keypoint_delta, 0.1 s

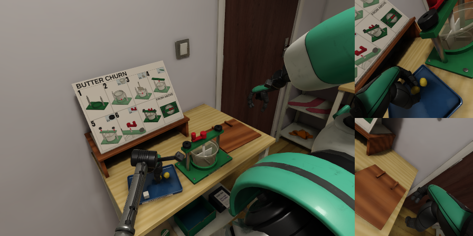R 345 478 830, -1 100 0, -57 0 82, 44, tips 15 17 124, 23 77 126, 6 76 125, -10 40 66, -22 39 59. L -119 580 524, 0 100 0, 9 0 -100, 18, tips 15 -30 124, 24 -63 124, 6 -63 125, -10 -40 65, -21 -39 59. Base. Camera 601, -4 52 85, 100 8 0

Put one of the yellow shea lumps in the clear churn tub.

R500500500498500504503500496t500500500i500500500m500500500r500500500l500500500 L500485500498501516501501485t500496499i500502501m500502499r500500498l501500499 B500500500
